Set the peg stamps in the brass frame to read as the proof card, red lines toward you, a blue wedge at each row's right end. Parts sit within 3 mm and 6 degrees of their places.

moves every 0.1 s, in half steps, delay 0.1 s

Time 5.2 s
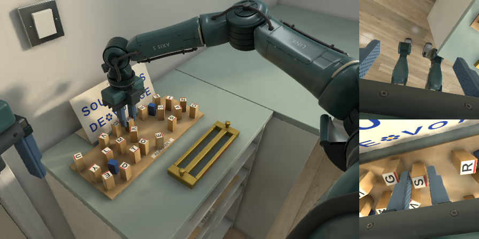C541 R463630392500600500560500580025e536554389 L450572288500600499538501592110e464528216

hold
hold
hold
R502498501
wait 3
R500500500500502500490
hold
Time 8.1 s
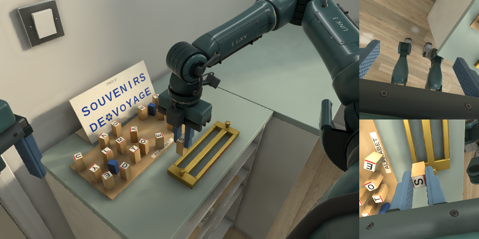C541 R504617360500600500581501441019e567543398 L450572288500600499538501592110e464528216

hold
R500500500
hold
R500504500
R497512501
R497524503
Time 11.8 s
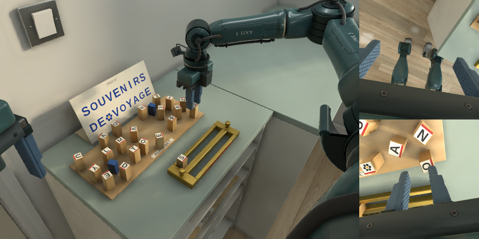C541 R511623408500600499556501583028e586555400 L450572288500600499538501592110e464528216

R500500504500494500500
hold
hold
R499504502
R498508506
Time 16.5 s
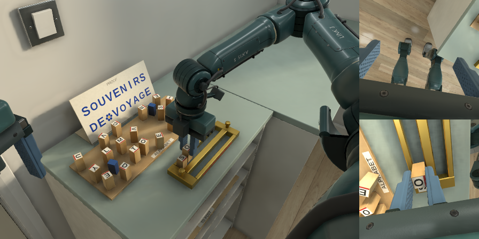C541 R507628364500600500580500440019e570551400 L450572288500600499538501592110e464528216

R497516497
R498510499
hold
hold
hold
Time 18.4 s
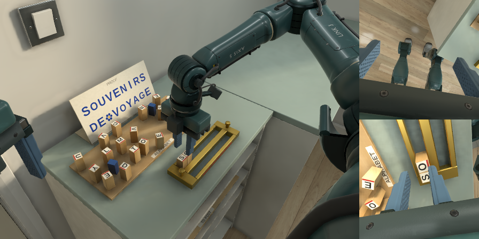C541 R502624363500600500573500432028e567548399 L450572288500600499538501592110e464528216

R393496488500586500500
R387498488502590501500
R387498488502590501500
R385498487502592501500
R387500488502592501500
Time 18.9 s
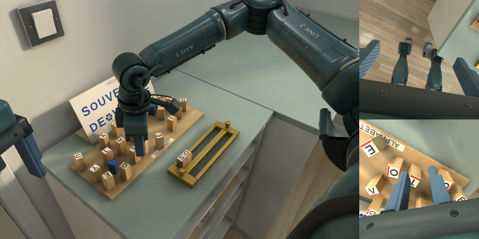C541 R474623359501600500503500400028e543546391 L450572288500600499538501592110e464528216

R385500489501592503500
R389500489501588503500e414510427
R391500489502586501500
R409500492502572501500
R438500494501550503500
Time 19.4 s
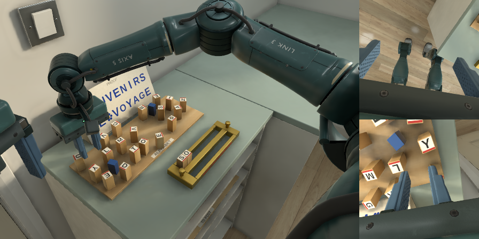C541 R445623355501600500430500429028e519549373 L450572288500600499538501592110e464528216

R467500498501528503500
hold
hold
R499500502500500500500
R499500502
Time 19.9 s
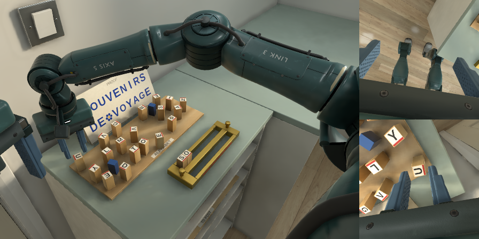C541 R439623355500600500418500443028e512552365 L450572288500600499538501592110e464528216

hold
R500506500
R501514498500502500500
R501522496
R501528496
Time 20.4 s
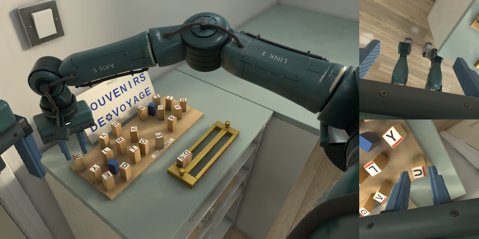C541 R439625355500600500417500444028e512553364 L450572288500600499538501592110e464528216

R500528500
R499522502
R500512500
R501506498502500501500
hold
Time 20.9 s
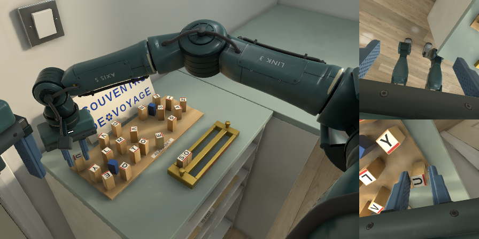C541 R439630354500600500417500444028e512556364 L450572288500600499538501592110e464528216

hold
R500498500500500500487
hold
R500500500
hold
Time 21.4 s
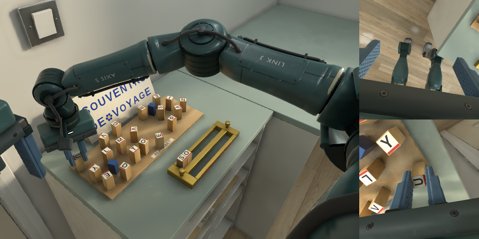C541 R439630354500600500418500443019e512556364 L450572288500600499538501592110e464528216

R500496500
R500478500500500500496
R500454500
R500442500498488499500
R504444501498474499500
R518456504500452500500
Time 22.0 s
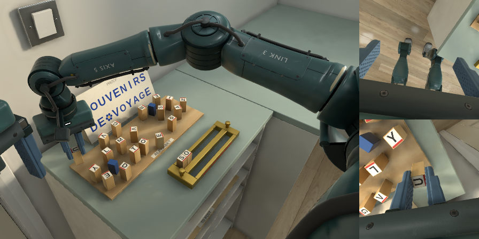C541 R439622354500600500419500441019e513552365 L450572288500600499538501592110e464528216

R540472506500434500500
R574488513498424499500
R604494519498422499500
R618498522498424499500
R622500522498422499500e599484573
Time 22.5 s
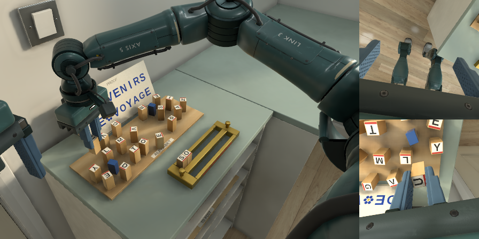C541 R453615357500600500465500406019e525545378 L450572288500600499538501592110e464528216

R620500521499422497500
R618500521499422497500
R618502521498424499500
R618504521498424499500
R616506520501426498500
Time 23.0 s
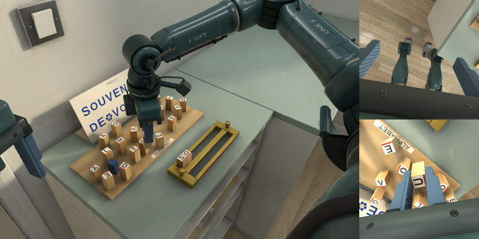C541 R485615363499600500536500407019e553544395 L450572288500600499538501592110e464528216

R608508519501430498500e605524522
R582512516499448497500e582522514
R552516511499466497500e551518506
R524512505501484498500e523508502
Re508502501
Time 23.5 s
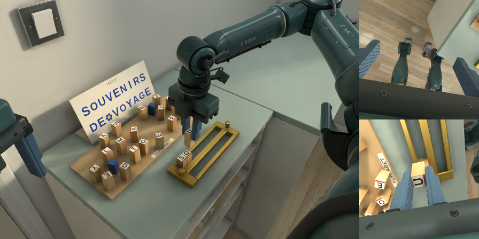C541 R509617368500600500578500438019e576550400 L450572288500600499538501592110e464528216

R502500501500500500500
hold
hold
R500508500
R500518500
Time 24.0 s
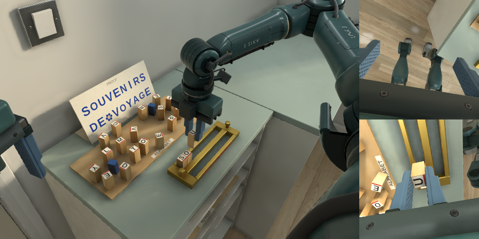C541 R510618368500600500580500440019e578550400 L450572288500600499538501592110e464528216

R500532500
R500542500
R498544499
R498540499
R497530497
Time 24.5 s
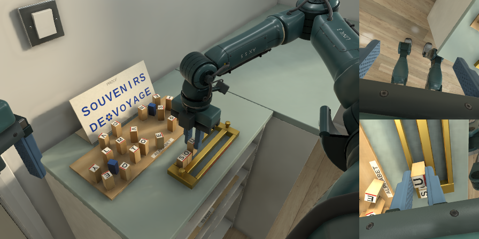C541 R510626368500600500580500440019e576553400 L450572288500600499538501592110e464528216

R497524497500500500505
R497516497
R498510499
hold
hold
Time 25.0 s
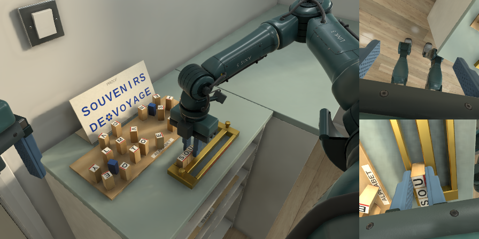C541 R509632367500600500580500440019e573554400 L450572288500600499538501592110e464528216

hold
R499502502500500500510
R499502502500500500509
hold
hold
R500488500
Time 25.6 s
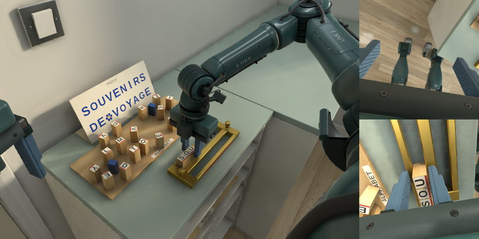C541 R509632367500600500580499440028e573554400 L450572288500600499538501592110e464528216

R500466500e507484498
R496456500500508500500
R488462504500522500500
R473476509500546500500
R456488516500572500500
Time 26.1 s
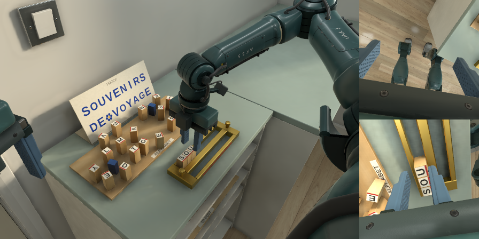C541 R508625368500600500575500434028e574551400 L450572288500600499538501592110e464528216

R446494518501592498500
R444498520503598499500e452488493
R444498520502596501500e454488491
R442500519502598501500e453488489
R444500520502598501500e454492487
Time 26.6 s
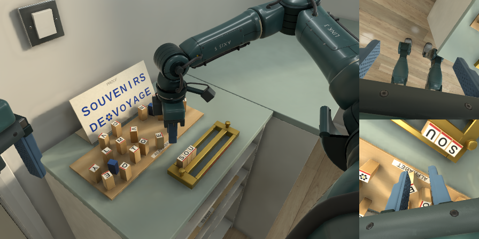C541 R494623372500600500506500400028e563549399 L450572288500600499538501592110e464528216

R442500519502598501500e452490484
R444500520500598500500
R444500520500598500500
R444500520502596501500
R446500518502592501500
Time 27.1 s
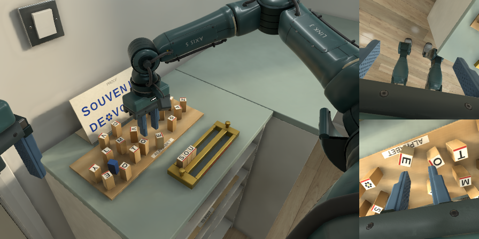C541 R479623377500600499425500434028e550547395 L450572288500600499538501592110e464528216

R456498516500578500500
R471500510500554500500
R483500506502530501500
R492500504502512501500
hold
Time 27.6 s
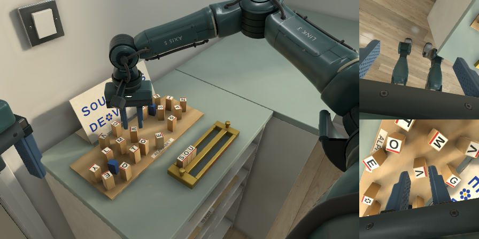C541 R469623380500600500401500488028e542548391 L450572288500600499538501592110e464528216

hold
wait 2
R500508500500496500500
R501518498500494500500
R501526498
R500528500
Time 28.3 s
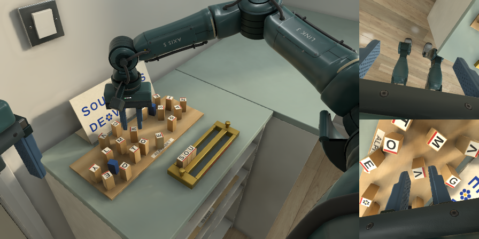C541 R469625381500600500401500487028e541549391 L450572288500600499538501592110e464528216

R500524500
R500516500
hold
R500502500
hold
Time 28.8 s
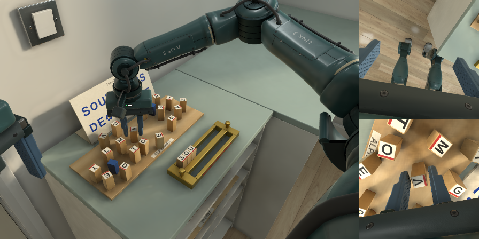C541 R469630380500600500401500486028e541551391 L450572288500600499538501592110e464528216

hold
R500500500500500500487
hold
hold
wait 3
R500488500
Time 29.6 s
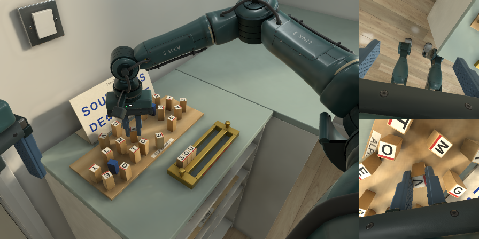C541 R469630380500600500401500486019e541551391 L450572288500600499538501592110e464528216

R500466500e503480499
R500446500500492500500e509470499
R500438500500478500500
R505448498500454500500
R517466496498428499500
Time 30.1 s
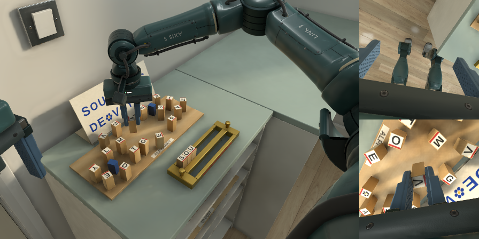C541 R469619380500600500403500475019e542546391 L450572288500600499538501592110e464528216

R534480494498410499500
R555492489500404500500
R569496485500402500500
R573498487498404499500e564502522
R573500487498404499500e563504519
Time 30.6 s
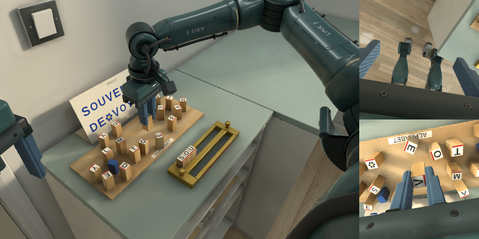C541 R482615378500600500453500412019e553546395 L450572288500600499538501592110e464528216

R574502485498402499500e564510517
R572500484498404499500e567510514
R572500484498404499500e564516511
R571502486500406500500e563520509
R569506485500410500500e560520505
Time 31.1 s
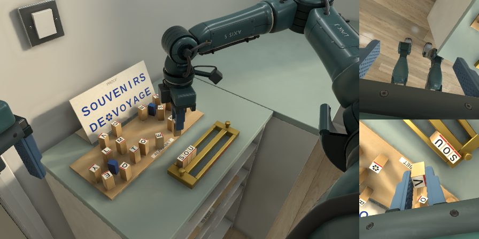C541 R501615374500600500540500408019e571548399 L450572288500600499538501592110e464528216

R558512487498424499500e552516502
R540514491498446499500
R520512497500470500500
hold
R503502499
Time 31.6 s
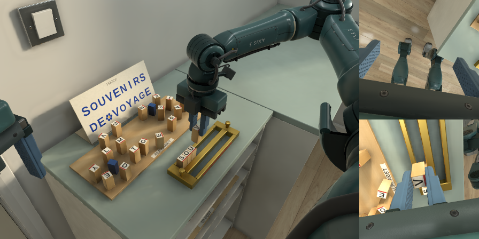C541 R513617372500600500580501440019e583553400 L450572288500600499538501592110e464528216

hold
hold
R498508499
R498518499
R498532499
R500542500
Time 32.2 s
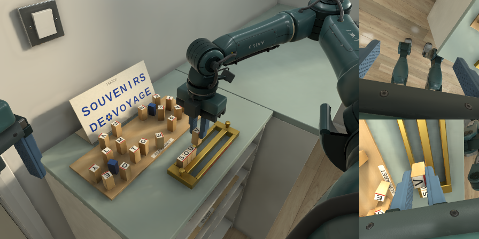C541 R513620372500600500580500440019e582553400 L450572288500600499538501592110e464528216

R500544500
R498538499
R497530497
R496524494
R497518497
